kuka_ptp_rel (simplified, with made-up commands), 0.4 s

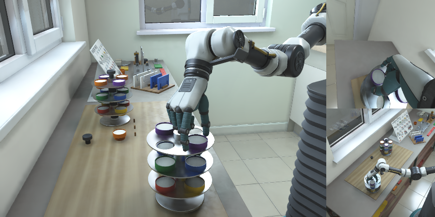R joints 70 -13 44 10 -77 -6, 720 -33 205, -7 16 -98, 93 36 -1, 47, tips 15 4 124, 15 89 125, 6 43 73, -10 41 65, -22 40 57. Torso joints 316. Base. Camera 1083 428 504, -48 -80 -36, -85 52 -1

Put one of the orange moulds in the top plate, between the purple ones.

PTP_REL {A1 0.10, A2 1.63, A3 4.08, A4 0.10, A5 -3.60, A6 0.81}
GRIP(47.3)
SET_ring({ring_x 0.0, ring_y -0.2, ring_z 1.0})
SET_little({little_x 0.9, little_y -0.8, little_z 1.6})
